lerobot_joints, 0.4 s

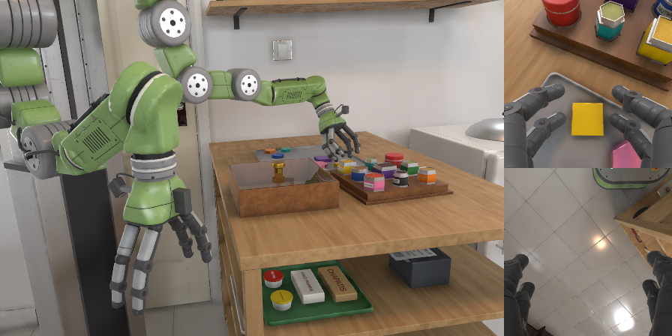R joints 11 -23 74 65 114 155 13, 451 -266 928, 0 0 -100, -1 100 0, 126, tips 18 -74 147, 18 74 147, -18 74 147, -18 -74 147. L joints 65 20 54 16 70 -108 35, 440 624 900, 53 -24 -82, -41 -91 0, 51, tips 18 34 147, 18 -34 147, -18 -34 146, -18 34 147. Torso joints 729. Base. Camera 830 -648 1226, -49 83 -27, 87 50 -4
{"right_j1.pos": 10.6, "right_j2.pos": -23.5, "right_j3.pos": 73.6, "right_j4.pos": 65.4, "right_j5.pos": 113.8, "right_j6.pos": 155.0, "right_j7.pos": 12.8, "right_grip.pos": 100, "right_thumb_x.pos": 18.4, "right_thumb_y.pos": -73.8, "right_thumb_z.pos": 146.7, "right_index_x.pos": 18.4, "right_index_y.pos": 73.7, "right_index_z.pos": 146.7, "right_middle_x.pos": -18.4, "right_middle_y.pos": 73.7, "right_middle_z.pos": 146.7, "right_ring_x.pos": -18.4, "right_ring_y.pos": -73.7, "right_ring_z.pos": 146.7, "left_j1.pos": 65.0, "left_j2.pos": 20.3, "left_j3.pos": 53.6, "left_j4.pos": 15.7, "left_j5.pos": 70.1, "left_j6.pos": -108.3, "left_j7.pos": 35.0, "left_grip.pos": 41, "left_thumb_x.pos": 18.4, "left_thumb_y.pos": 33.5, "left_thumb_z.pos": 146.7, "left_index_x.pos": 18.4, "left_index_y.pos": -33.6, "left_index_z.pos": 146.7, "left_middle_x.pos": -18.4, "left_middle_y.pos": -33.7, "left_middle_z.pos": 146.5, "left_ring_x.pos": -18.4, "left_ring_y.pos": 33.7, "left_ring_z.pos": 146.7, "t1.pos": 728.7, "forward.pos": 0.0, "left.pos": 0.0, "turn_left.pos": 0.0}

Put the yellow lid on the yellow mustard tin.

{"right_j1.pos": 10.5, "right_j2.pos": -23.5, "right_j3.pos": 73.6, "right_j4.pos": 65.4, "right_j5.pos": 113.7, "right_j6.pos": 155.0, "right_j7.pos": 12.8, "right_grip.pos": 100, "right_thumb_x.pos": 18.4, "right_thumb_y.pos": -73.8, "right_thumb_z.pos": 146.7, "right_index_x.pos": 18.4, "right_index_y.pos": 73.6, "right_index_z.pos": 146.7, "right_middle_x.pos": -18.4, "right_middle_y.pos": 73.6, "right_middle_z.pos": 146.7, "right_ring_x.pos": -18.4, "right_ring_y.pos": -73.6, "right_ring_z.pos": 146.7, "left_j1.pos": 64.9, "left_j2.pos": 21.0, "left_j3.pos": 51.0, "left_j4.pos": 15.9, "left_j5.pos": 69.0, "left_j6.pos": -106.3, "left_j7.pos": 33.3, "left_grip.pos": 41, "left_thumb_x.pos": 18.4, "left_thumb_y.pos": 33.6, "left_thumb_z.pos": 146.7, "left_index_x.pos": 18.4, "left_index_y.pos": -33.7, "left_index_z.pos": 146.6, "left_middle_x.pos": -18.4, "left_middle_y.pos": -33.6, "left_middle_z.pos": 146.4, "left_ring_x.pos": -18.4, "left_ring_y.pos": 33.1, "left_ring_z.pos": 146.4, "t1.pos": 728.6, "forward.pos": -0.1, "left.pos": 0.0, "turn_left.pos": 0.0}
